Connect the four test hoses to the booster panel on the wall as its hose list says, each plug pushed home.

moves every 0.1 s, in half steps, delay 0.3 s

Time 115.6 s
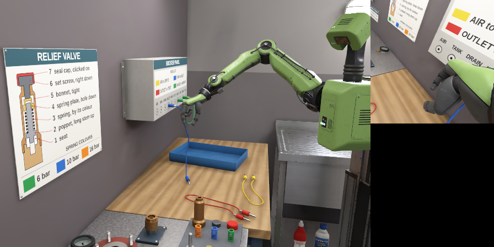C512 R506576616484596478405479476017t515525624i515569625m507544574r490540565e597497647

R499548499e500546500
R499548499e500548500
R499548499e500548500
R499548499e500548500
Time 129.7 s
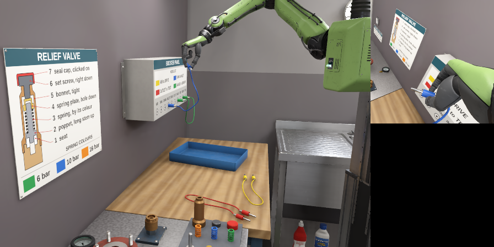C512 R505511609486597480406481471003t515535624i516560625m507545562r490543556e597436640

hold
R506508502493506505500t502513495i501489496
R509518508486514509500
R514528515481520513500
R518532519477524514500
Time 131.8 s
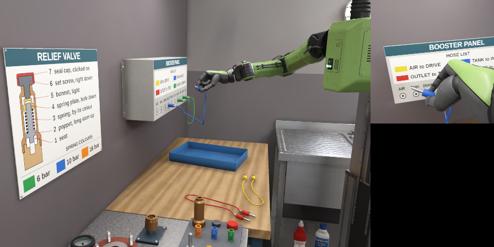C512 R518539620433564462430462561003t516535623i516561625m507545562r490543556e627518667

R482520490478530486500
R480518490476528484500
R478516489476526482500
R478514489478524480500
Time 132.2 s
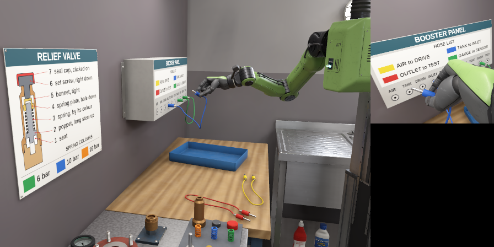C512 R517544619427561469446477581003t516535623i516561625m507545562r490543556e626545651

R478512489476524479500
R477510487476524479500
R475510489475522477500
R475512489477522477500
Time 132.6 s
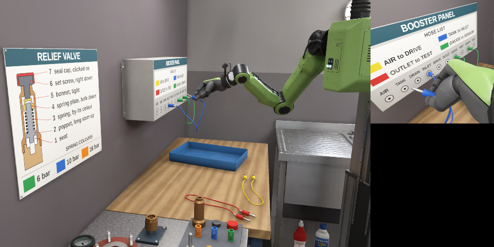C512 R513548616430565472461497592003t516535623i516561625m507545562r490543556e614557634

R475512489477522477500
R474512487476522476500
R474514487476522476500
R477516487479522476500
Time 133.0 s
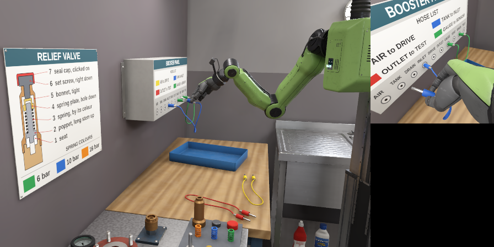C512 R508551614436571471477519596003t516535623i516561625m507545562r490543556e601558621

R478520489480522474500
R475522489480522474500
R470522492483522477500
R467520495486520480500
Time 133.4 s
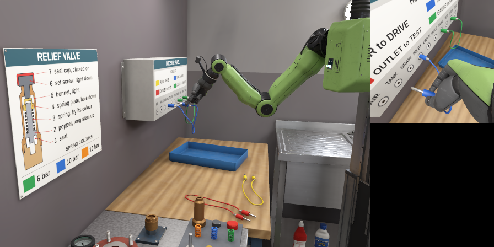C512 R503554611444576468497537593003t516535623i516561625m507545562r490543556e589554613

R460512502491512486500
R458504508
R472500507
Rt500512496i502488496
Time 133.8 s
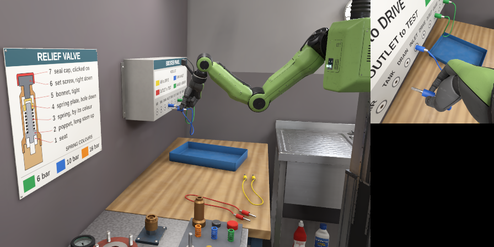C512 R497559609452581466518547586003t516535623i516561625m507545562r490543556e579547607

hold
hold
hold
R490500502499506504500
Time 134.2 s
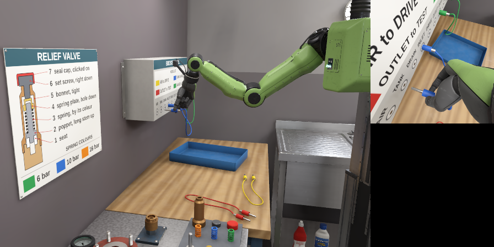C512 R491560610454581465521548585003t516535623i516561625m507545562r490543556e575542605

R480502504498510506500
R480502504
R485500502499502501500
R487498502
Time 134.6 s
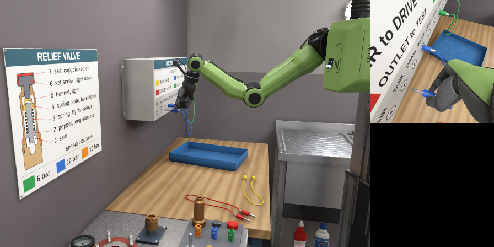C512 R491559610452581466521549585003t515535623i516561625m507545562r490543556e575542606

R487498502
R487498502499500501500
R489500504
R493500502t502512496
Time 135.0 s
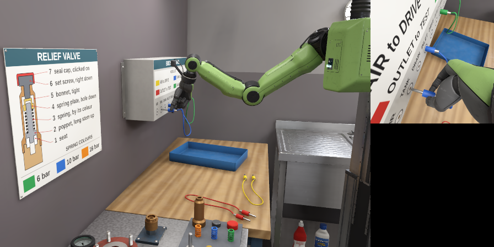C512 R487560611450579466523550583003t515535623i516561625m507545562r490543556e573540605

hold
hold
hold
R497500500500500497500
